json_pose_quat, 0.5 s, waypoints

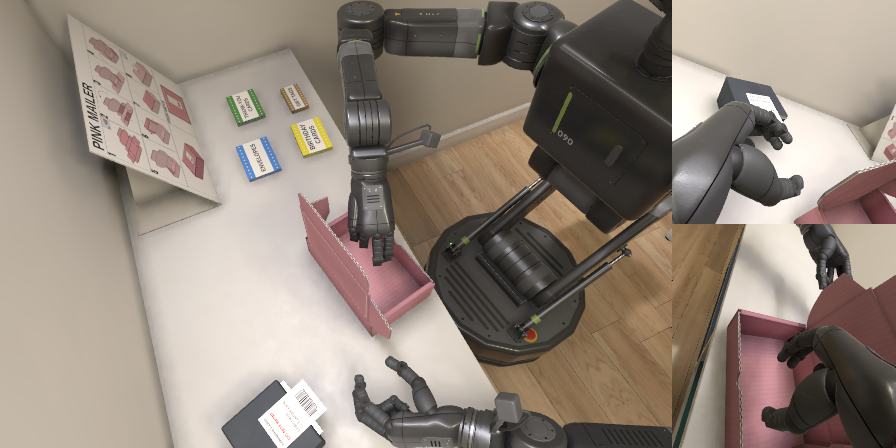R 501 -81 98, 1 0 -100, 47 89 0, 57, tips 15 11 124, 24 83 126, 6 83 125, -10 40 66, -21 39 59. L 642 120 120, 1 -93 -37, -100 -1 -1, 39, tips 15 -19 125, 23 -74 125, 6 -74 125, -10 -40 66, -21 -39 60. Base. Camera 731 202 781, -23 -45 -86, -85 52 -5
{"right": {"position": [0.501, -0.081, 0.098], "rotation": [0.004, 0.239, 0.971, 0.001], "gripper": 0.057, "thumb": [0.015, 0.011, 0.124], "index": [0.024, 0.083, 0.126], "middle": [0.006, 0.083, 0.125], "ring": [-0.010, 0.040, 0.066], "little": [-0.021, 0.039, 0.059]}, "left": {"position": [0.642, 0.120, 0.120], "rotation": [0.394, 0.586, -0.583, 0.402], "gripper": 0.039, "thumb": [0.015, -0.019, 0.125], "index": [0.023, -0.074, 0.125], "middle": [0.006, -0.074, 0.125], "ring": [-0.010, -0.040, 0.066], "little": [-0.021, -0.039, 0.060]}, "base": [0.000, 0.000, 0.000]}

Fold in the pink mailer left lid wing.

{"right": {"position": [0.501, -0.081, 0.097], "rotation": [0.002, 0.240, 0.971, 0.001], "middle": [0.006, 0.082, 0.125]}, "left": {"position": [0.651, 0.120, 0.118], "rotation": [0.398, 0.591, -0.568, 0.412], "gripper": 0.040, "ring": [-0.010, -0.040, 0.067], "little": [-0.020, -0.039, 0.060]}}
